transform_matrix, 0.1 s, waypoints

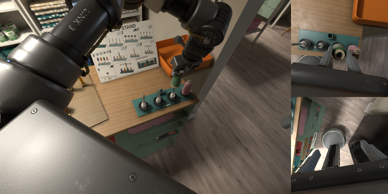R 362 -222 1269, 0 0 -100, 0 -100 0, 110. L 591 127 1079, 24 24 -94, 71 -71 0, 36. Base. Head 29 54. Camera 114 35 1524, 51 29 -81, 49 -87 0
right matrix: 1.000 0.000 0.001 0.362 0.000 -1.000 0.002 -0.222 0.001 -0.002 -1.000 1.269; gripper: 0.110
left matrix: 0.665 0.706 0.243 0.591 0.664 -0.708 0.241 0.127 0.342 0.002 -0.940 1.079; gripper: 0.036
base: 0.000 0.000 0.000
head: 0.511 0.947

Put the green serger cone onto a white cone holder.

right matrix: 1.000 0.000 0.001 0.363 0.000 -1.000 0.002 -0.221 0.001 -0.002 -1.000 1.269
left matrix: 0.655 0.716 0.242 0.591 0.673 -0.699 0.243 0.126 0.342 0.003 -0.940 1.068; gripper: 0.000
head: 0.499 0.946
